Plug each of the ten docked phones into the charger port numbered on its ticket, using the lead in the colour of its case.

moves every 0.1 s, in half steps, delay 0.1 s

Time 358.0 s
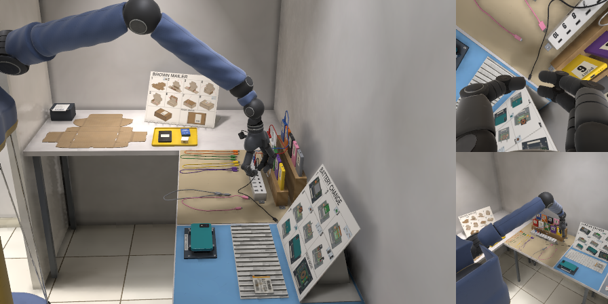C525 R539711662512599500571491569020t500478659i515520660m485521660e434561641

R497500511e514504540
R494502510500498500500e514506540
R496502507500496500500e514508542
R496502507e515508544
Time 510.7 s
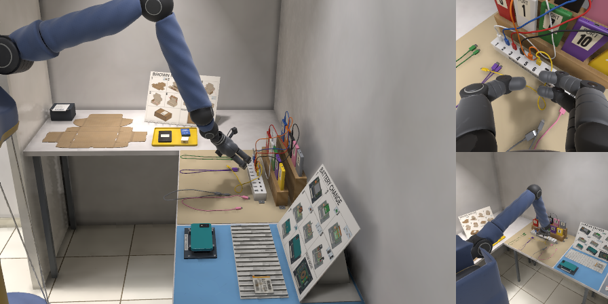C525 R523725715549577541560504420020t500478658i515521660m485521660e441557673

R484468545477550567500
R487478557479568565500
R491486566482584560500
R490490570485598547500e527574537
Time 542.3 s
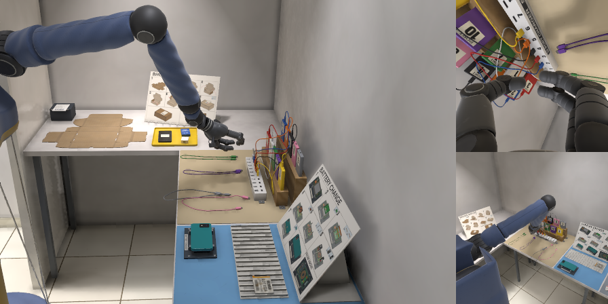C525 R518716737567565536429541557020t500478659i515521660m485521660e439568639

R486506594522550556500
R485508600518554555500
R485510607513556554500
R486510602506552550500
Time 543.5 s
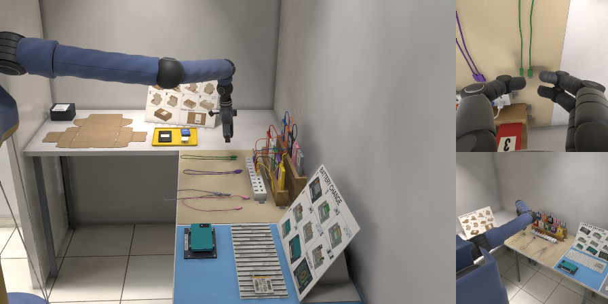C525 R509733790506600504503495600020t500478659i515521660m485521660e447622692

R498582500494510508500
R497558497
R497528495500500498500
hold
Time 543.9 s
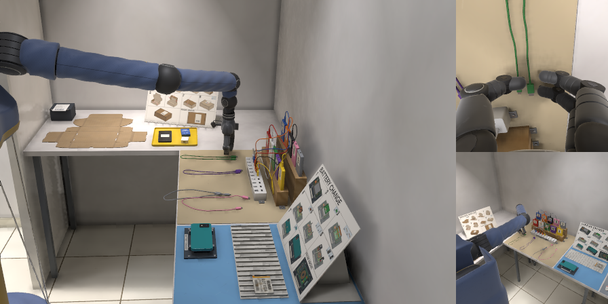C525 R509749790500600500510500599020t500478659i515521660m485521660e443632708

hold
R496498499
R501502498502502500500t500501499
R511512495504504499500t500503498i500498499m500498499
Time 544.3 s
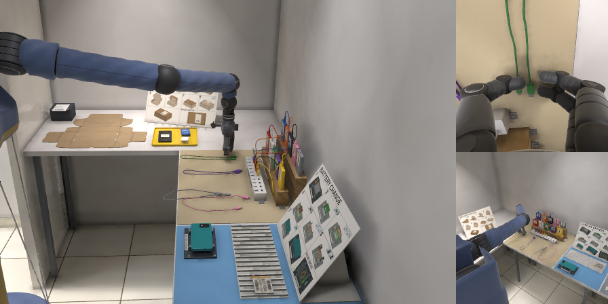C525 R509750791500600500511500599020t500478659i515521660m485521660e442633709

R517518494505506497500t500501500i500499500m500499500
R509518496t500502499i500498499m500498499
R501514498t500505498i500496498m500496498
R496512499500500500500t500506497i500495498m500495498
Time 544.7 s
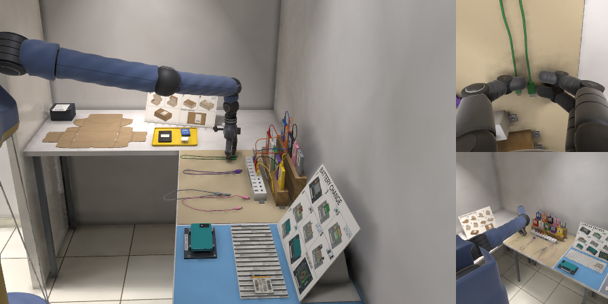C525 R512754790501600503514497599017t500480658i515519659m485519659e442635709

R495510497t500498501i500501501m500501501
Rt500495503i500502502m500502502
Rt500493505
Rt500493505
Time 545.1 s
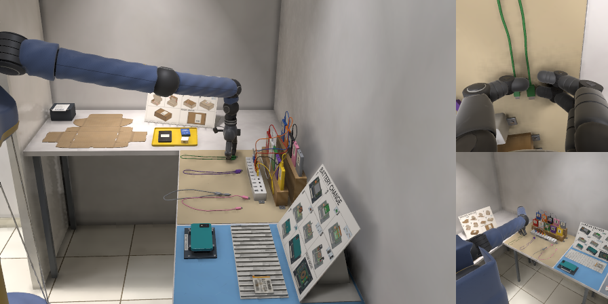C525 R512756790501600502514498599013t500483656i515518660m485518660e441636711

Rt500493505
Rt500493505
Rt500493505
R497502495t500502503i500495500m500495500
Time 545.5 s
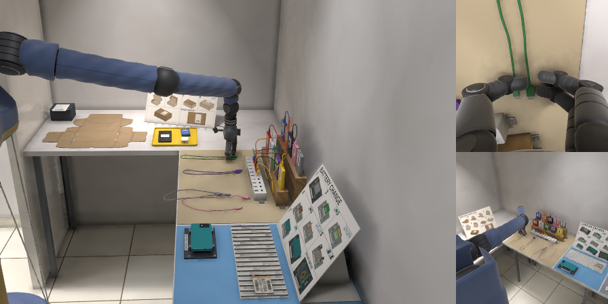C525 R512755791501600502514498599014t500482657i515519660m485519660e441636711

R497500495t500503502
R497500495t500503501i500495500m500495500
R497500497t500503501i500495500m500495500
R497498497t500503501i500495500m500501500
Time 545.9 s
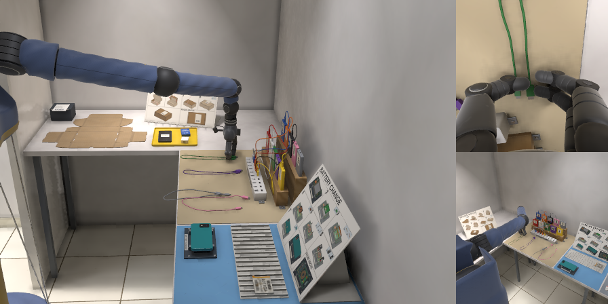C525 R512755790501600502514498599007t500485658i515514660m485514660e441636711

Rt500498501i500495500m500501500
R498498499i500495500
Ri500495500
Ri500495500
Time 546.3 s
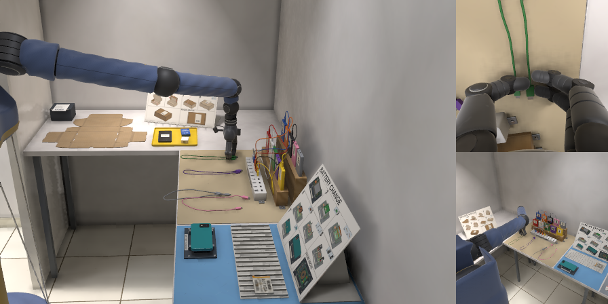C525 R512755790501600502514498599004t500485658i515508660m485515660e441636710

Rt500501500i500500499m500499499
Rt500504499i500499499m500496499
Rt500506498i500498498m500495498
Rm500495498
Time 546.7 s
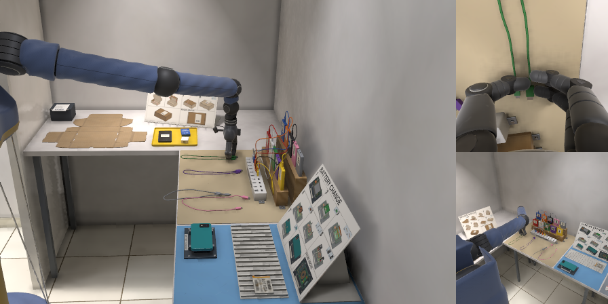C525 R512755790501600502514498599001t500486658i515505659m485514660e441636710

Rt500505498i500497499m500495498
Ri500497499m500494498
hold
Rt500505497i500497498
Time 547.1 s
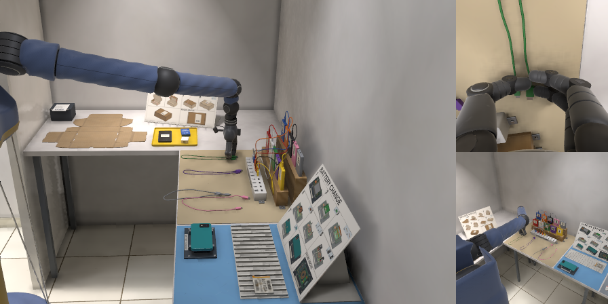C525 R512755790501600502514498599000t500487658i515504659m485513660e441636710

hold
R495490497t500507497i500496498m500493497
R495480497
R497468497500498500500t500507496
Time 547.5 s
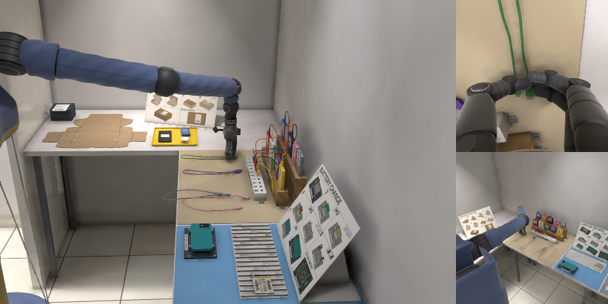C525 R512754790501600502514498599000t500487658i515503659m485513660e442636710

R497456497500496500500i500496498m500493497
R495450497500482500500
R495452497501462498500
R496458499501446498500
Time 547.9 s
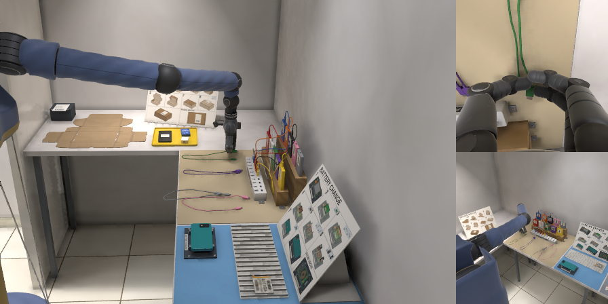C525 R512746790501600502503498600000t500488659i515502659m485513660e443632707

R499462494500442498500
R498462492500442498500
R499464488500444498500
R500468484499444496500
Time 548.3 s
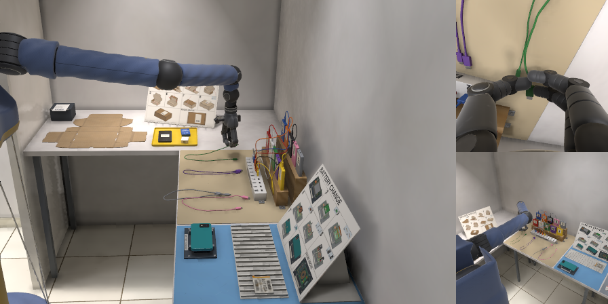C525 R512738789502600503461498592000t500488659i515502659m485513660e445627703

R501470479499442496500
R500474475499442494500
R502480473499444494500
R501484471499444494500
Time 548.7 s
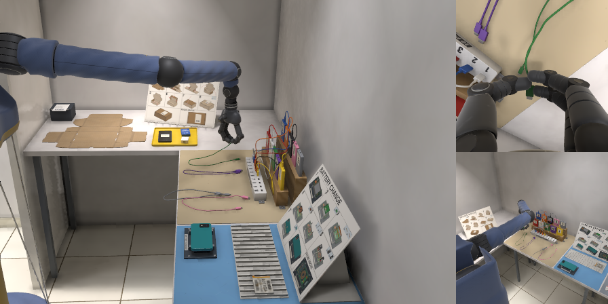C525 R513733785504600503425501567000t500488659i515502659m485513660e447622697

R503486470499444494500
R503490468498442492500
R503492468498444492500
R503494468498444490500
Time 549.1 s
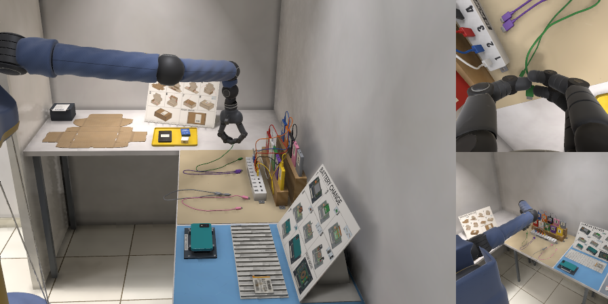C525 R514731779507600504404506529000t500488659i515502659m485513660e448618689

R503494468495444489500
R503494468495444489500
R503496468495444489500
R504496466495444487500
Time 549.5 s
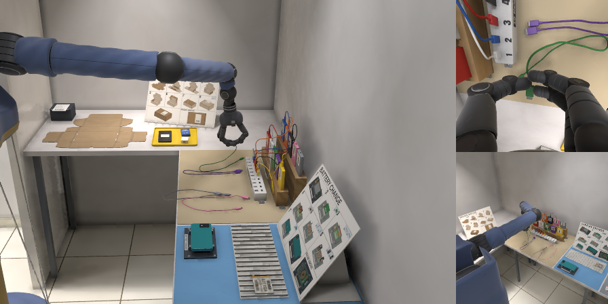C525 R516731772513599505402514486000t500488659i515502659m485513660e449614680

R502494467494444485500
R502494465492446483500
R502494465492446483500
R504496464491448482500
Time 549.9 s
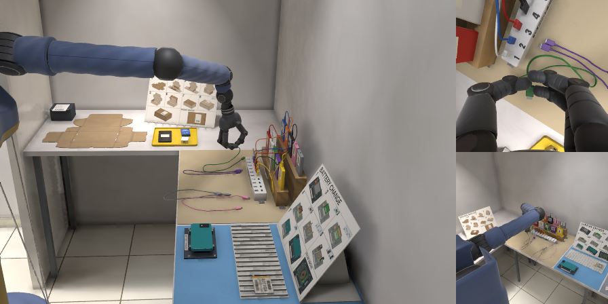C525 R517731765522597507419522446000t500488659i515502659m485513660e449608671

R504496464490448478500
R503496462488448476500
R503494460486450475500e495478462
R502494458485452473500e495482462
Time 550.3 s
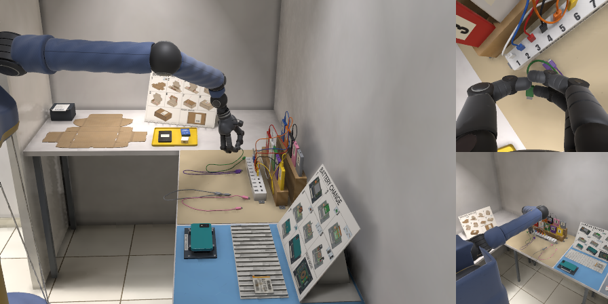C525 R519731759533594509446527420000t500488659i515501659m485513660e448601661

R503496460485454471500e494478466
R504498456484458467500
R505498452483460463500
R504498450482462461500
